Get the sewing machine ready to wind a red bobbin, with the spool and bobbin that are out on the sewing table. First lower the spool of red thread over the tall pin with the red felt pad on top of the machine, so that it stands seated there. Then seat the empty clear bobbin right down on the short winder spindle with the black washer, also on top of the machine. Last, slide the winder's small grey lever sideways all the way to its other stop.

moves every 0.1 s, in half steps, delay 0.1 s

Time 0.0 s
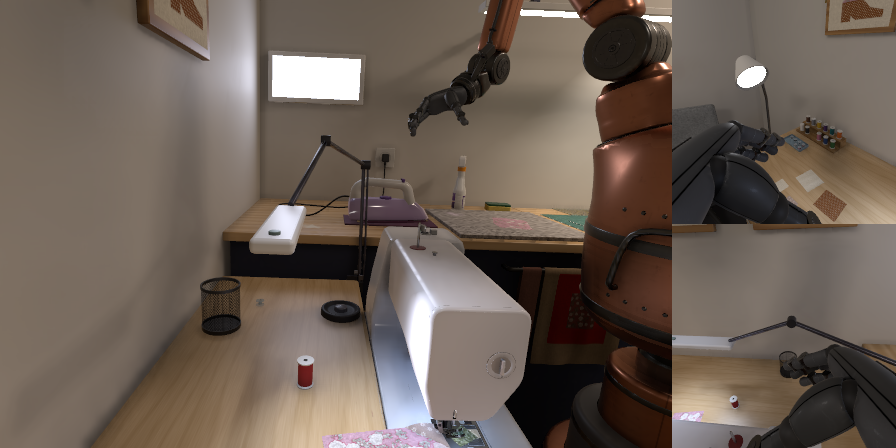C512 R549491452485567427404509527081t513490603i518589604m503590605r489590602e601387476 L587489318428568515527508596081t513510603i518411604m503411605r489410602e669397332

hold
Rm500499500
Ri498500500m500484499r500491501
Ri496500500m500463488r500464495
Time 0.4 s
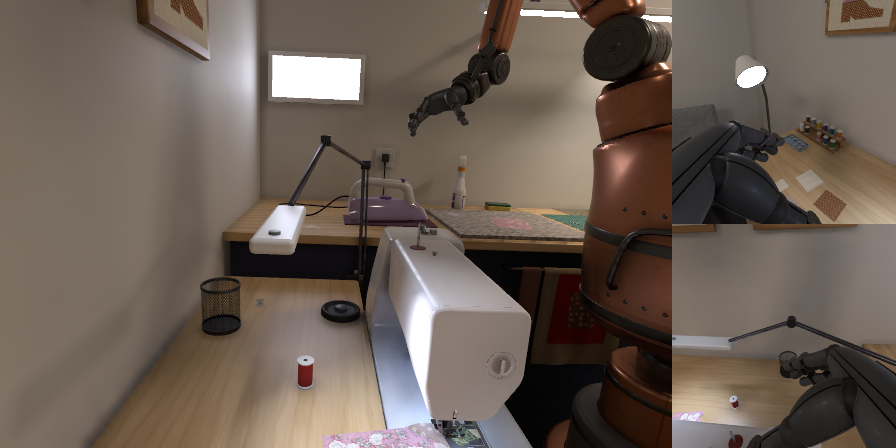C512 R549491452485567427404508527081t513490603i518589604m503588605r489590602e601387476 L587489318428568515527508596081t513510603i518411604m503411605r489410602e669397332

Ri496500500m501453468r502447473
Ri497500500m502465463r502458456
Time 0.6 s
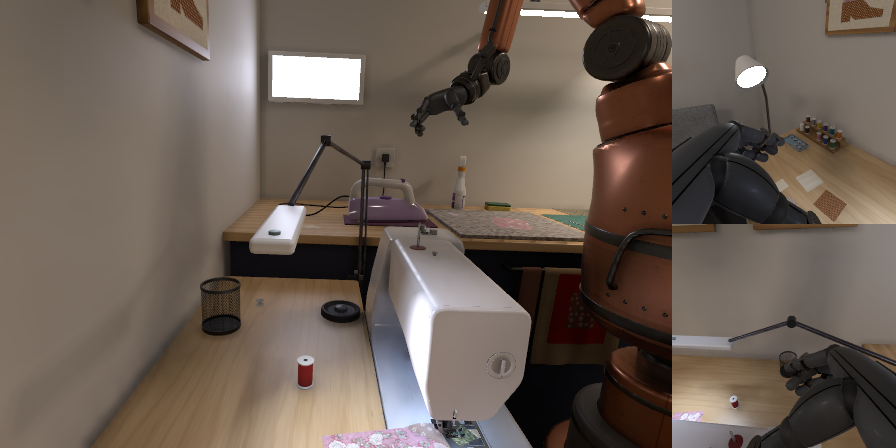C512 R549491452485567427404508527073t513490603i515589604m503561599r489564601e601387476 L587489318428568515527508596081t513510603i518411604m503411605r489410602e669397332

Rm501485474r502482464
Rr501497482
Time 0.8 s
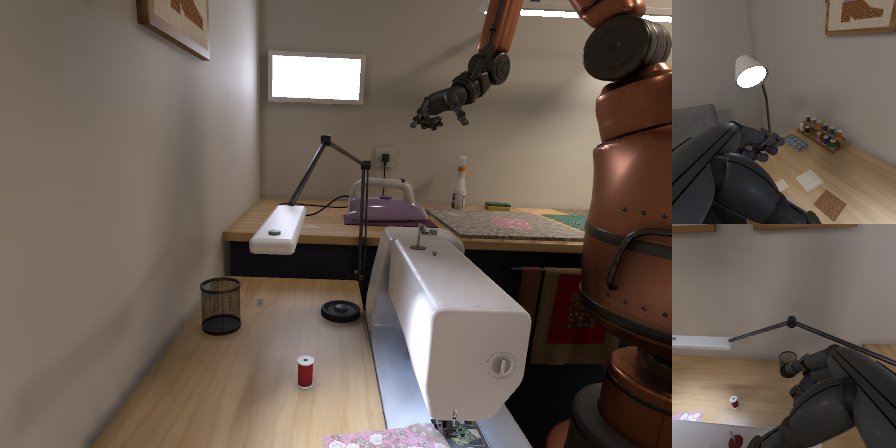C512 R549491452485567427404508527061t513490603i513589604m505538572r491534568e601387476 L587489318428568515527508596081t513510603i518411604m503411605r489410602e669397332

Rm500499495r500499494
Rt500501500i500499500m500500496r500500495
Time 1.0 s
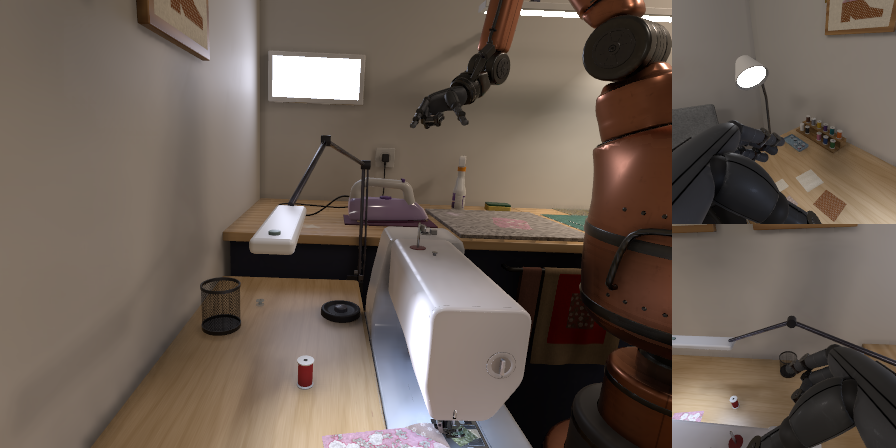C512 R549491452485567427404508527060t513489603i513589604m505537566r492534559e601387476 L587489318428568515527508596081t513510603i518411604m503411605r489410602e669397332

R489498488502496500500t500512501i500489501
R472494468502492501500t500515501i500485501
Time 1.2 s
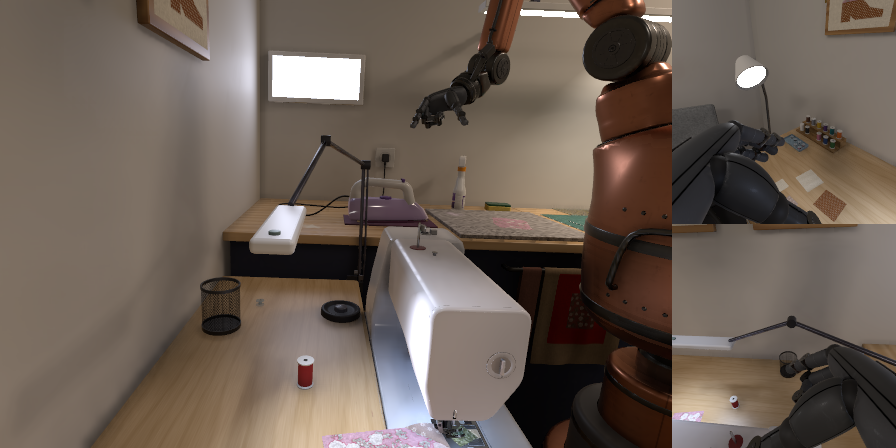C512 R549491452485567427404509527059t513491604i513587604m505536563r491534556e601387476 L587489319428568515527508596081t513510603i518411604m503411605r489410602e669397332

R455490447505486503500t500514501i500485501
R441488432507482504500t500512500i500493500
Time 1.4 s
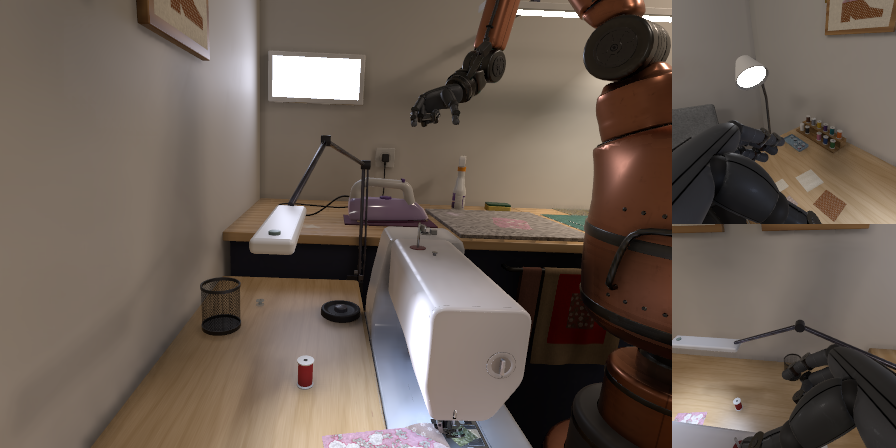C512 R545491447488568427403508523042t513502605i513576605m505537563r491534555e600388475 L587489319428568515527508596081t513510603i518411604m503411605r489410602e669397332

R433486423509480504500t500513500i500487500m500500499r500500499
R432484421509480504500t500504500i500496500r500500501
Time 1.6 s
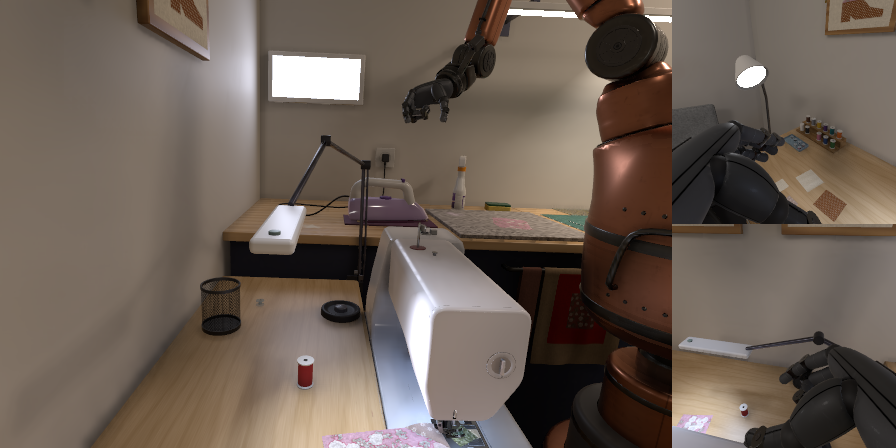C512 R536489437493570429401505514029t513511605i513569605m505537562r491534555e597389474 L587489318428568515527508596081t513510603i518411604m503411605r489410602e669397332

R430484422509480504500t501516498i501483498m500500499r500500499
R430484422507480504500t500498500i500502500m501500500r500500501
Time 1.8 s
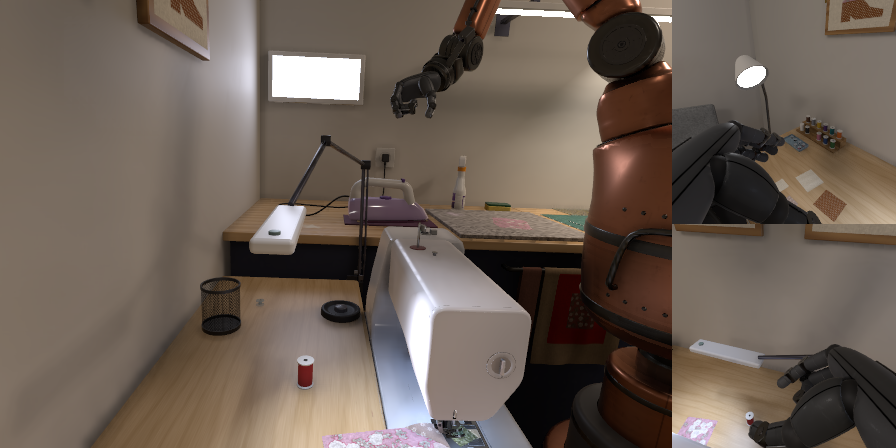C512 R530488431497572431400504508025t513513605i513565605m505537562r491534555e595389473 L587489318428568515527508596081t513510603i518411604m503411605r489410602e669397332

R430484422507480504500m500500501
R433484423509480504500m500500501
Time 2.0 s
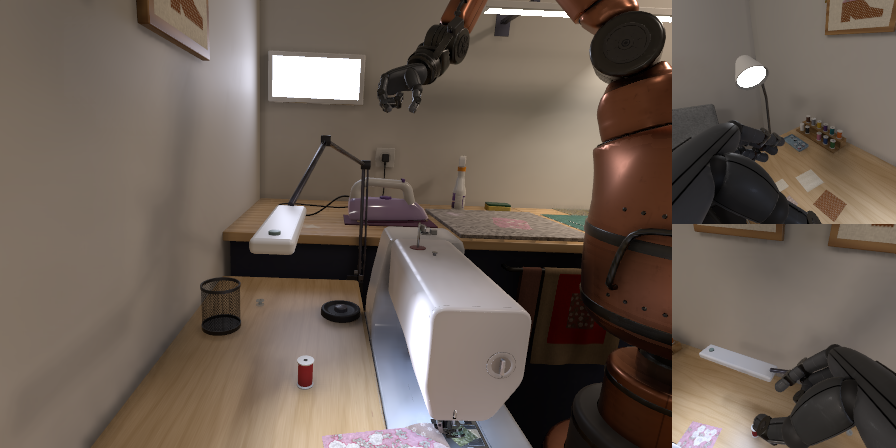C512 R523486422501574433400502501020t513517604i513562605m505537562r491534555e591392473 L587489318428568515527508596081t513510603i518411604m503411605r489410602e669397332

R440486430507482504500e455540509
R452488444505486503500
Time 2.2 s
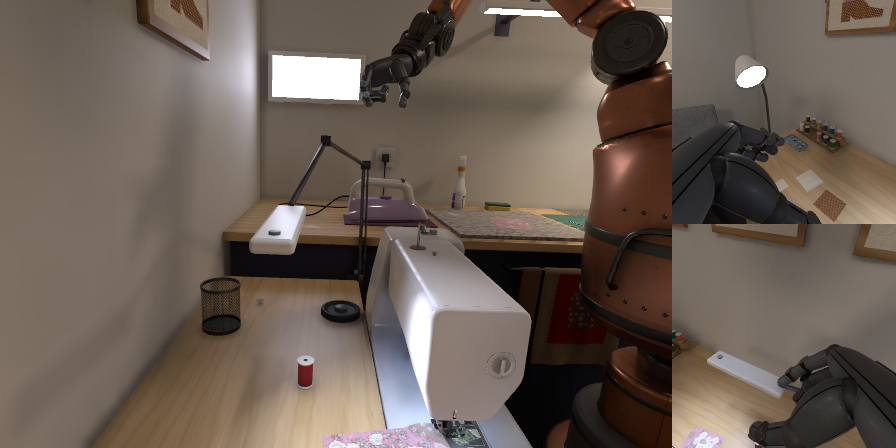C512 R514485412506577436400501491028t513511605i513567605m505537563r491534556e584398474 L587489318428568515527508596081t513510603i518411604m503411605r489410602e669397332

R468492469503492503500
R485494487
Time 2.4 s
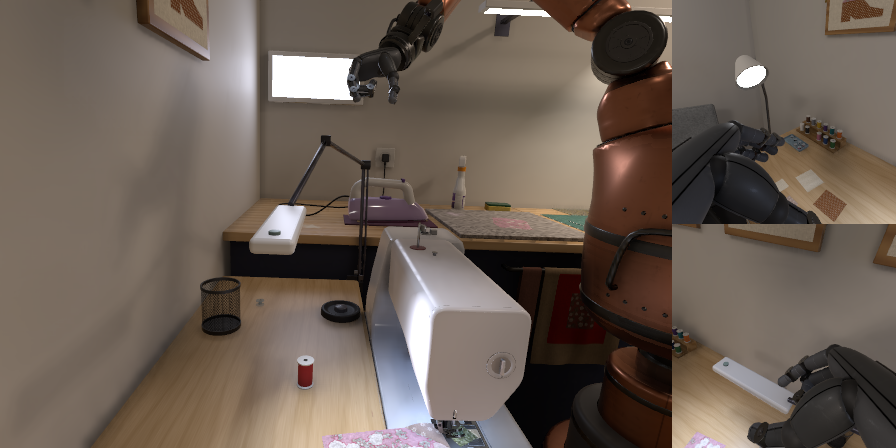C512 R511484408508577437401500489028t513511605i513567605m505537563r491534556e582400475 L587489318428568515527508596081t513510603i518411604m503411605r489410602e669397332

hold
hold
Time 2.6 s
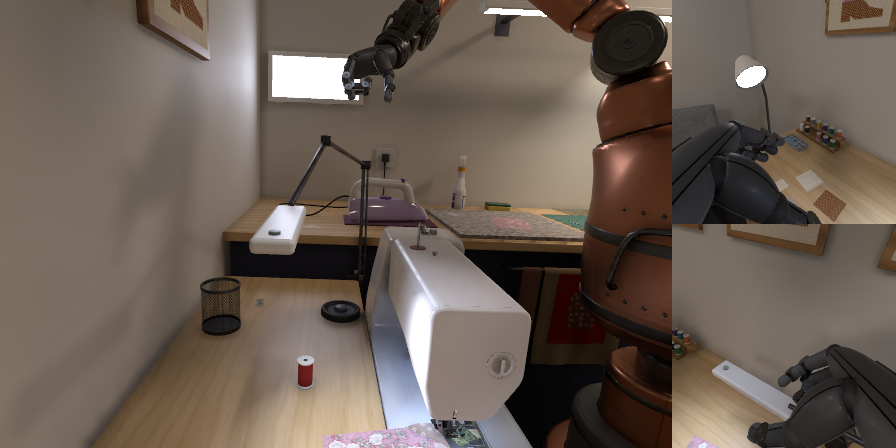C512 R509484407507578437401500488028t513511605i513567605m505537563r491534556e580402475 L587489319428568515527508596081t513510603i518411604m503411605r489410602e669397332

hold
hold
R500500502
